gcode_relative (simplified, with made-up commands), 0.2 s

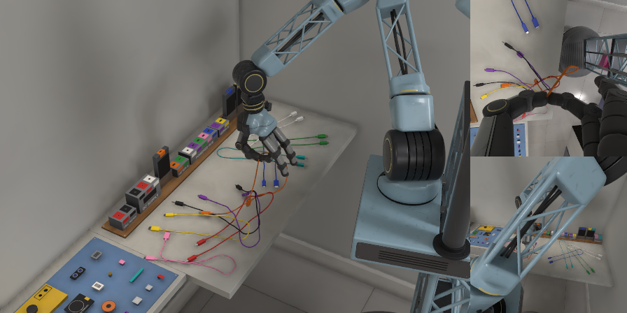R 492 -111 1046, -14 6 -99, -96 23 15, 0, tips 0 -12 157, 30 94 176, 0 6 159, -30 94 176. Base. Camera 116 1435 2290, 22 -76 -61, -96 -27 -2

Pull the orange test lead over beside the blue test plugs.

G91 G1 X4.8 Y-2.6 Z1.2 A0.0 B-0.1 C4.4 S0.0
